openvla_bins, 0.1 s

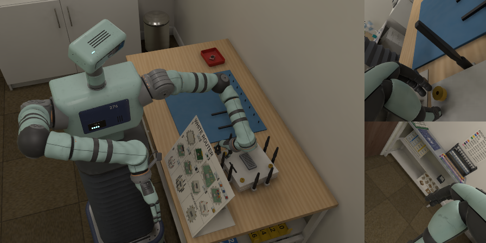R -98 280 1166, -2 67 74, 40 69 -61, 81, tips 13 -10 103, 18 89 104, 3 90 105. L 191 155 1668, -8 71 70, 77 48 -41, 28, tips 12 -20 104, 18 -60 105, 4 -61 105. Base. Camera 1405, 2 -67 -74

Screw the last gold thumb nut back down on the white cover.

128 128 128 128 128 128 255 128 128 128 128 128 128 128 128 128 133 127 129 128 128 128 91 128 128 128 128 128 128 128 128 128 128 128 128
